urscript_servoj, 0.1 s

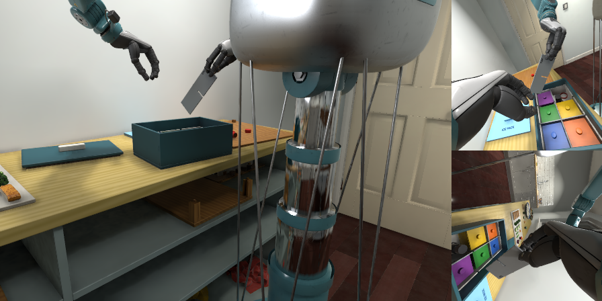R joints 91 17 -137 109 -47 -23 83, 368 49 1065, 55 37 -75, -40 90 15, 0, tips 16 42 124, 24 54 125, 7 53 125. L joints 69 49 -96 70 139 -54 -70, 444 223 1051, -25 -25 -94, -36 92 -15, 14, tips 16 -32 125, 24 -61 125, 6 -61 125. Torso joints 525. Base. Camera -415 565 1068, 78 -57 -27, -59 -81 2
servoj([1.5873, 0.2986, -2.3912, 1.9051, -0.8219, -0.3961, 1.4502]) # right
rq_move(255) # right
set_thumb([0.016, 0.042, 0.124]) # right
set_index([0.024, 0.054, 0.125]) # right
set_middle([0.007, 0.053, 0.125]) # right
servoj([1.1971, 0.8472, -1.6719, 1.2276, 2.4344, -0.9463, -1.2264]) # left
rq_move(218) # left
set_thumb([0.016, -0.032, 0.125]) # left
set_index([0.024, -0.061, 0.125]) # left
set_middle([0.006, -0.061, 0.125]) # left
set_torso([0.525])
set_base([0.000, 0.000, 0.0000])

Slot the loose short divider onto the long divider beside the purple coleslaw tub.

servoj([1.4911, 0.3726, -2.3844, 1.9456, -0.9265, -0.4806, 1.2733]) # right
set_thumb([0.024, 0.088, 0.089]) # right
set_index([0.017, 0.027, 0.110]) # right
set_middle([0.004, 0.029, 0.109]) # right
servoj([1.2236, 0.8060, -1.6967, 1.2783, 2.4180, -0.8892, -1.1046]) # left
set_thumb([0.015, -0.032, 0.124]) # left
set_index([0.024, -0.062, 0.125]) # left
set_middle([0.006, -0.060, 0.125]) # left
set_torso([0.526])
